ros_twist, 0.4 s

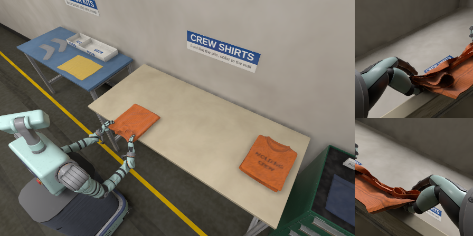R 531 -106 21, 90 42 -10, 10 4 99, 29, tips 13 17 105, 17 55 105, 3 61 105. L 530 122 21, 90 -41 -11, -10 4 -99, 30, tips 13 -18 104, 17 -60 105, 4 -61 105. Base. Camera 42 -932 1317, 50 40 -77, 59 -81 -3

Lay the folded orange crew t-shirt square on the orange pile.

right_twist: {linear: {x: -0.003, y: 0.000, z: -0.012}, angular: {x: 0.00, y: 0.00, z: 0.00}}
right_gripper: {position: 0.015}
right_thumb: {thumb_x: 0.000, thumb_y: 0.014, thumb_z: 0.000}
right_index: {index_x: 0.002, index_y: -0.012, index_z: 0.000}
right_middle: {middle_x: 0.000, middle_y: -0.015, middle_z: 0.000}
left_twist: {linear: {x: -0.001, y: -0.001, z: -0.011}, angular: {x: 0.00, y: 0.00, z: 0.00}}
left_gripper: {position: 0.017}
left_thumb: {thumb_x: 0.000, thumb_y: -0.011, thumb_z: 0.000}
left_index: {index_x: 0.000, index_y: 0.016, index_z: 0.000}
left_middle: {middle_x: -0.002, middle_y: 0.015, middle_z: 0.000}
cmd_vel: {linear: {x: 0.000, y: 0.000}, angular: {z: 0.000}}
